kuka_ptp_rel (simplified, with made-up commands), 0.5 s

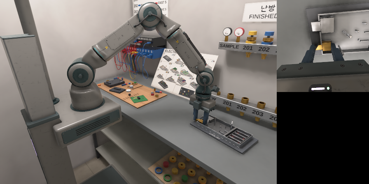R joints 30 51 -19 95 24 38 -56, 462 -373 32, 1 0 -100, -9 -100 -1, 43. Torso joints 544. Base. Camera -220 -750 511, 57 72 -40, 77 -64 -5

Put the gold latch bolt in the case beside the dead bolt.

PTP_REL {A1 0.01, A2 0.11, A3 0.04, A4 -0.06, A5 0.02, A6 -0.01, A7 0.02}
GRIP(58.3)
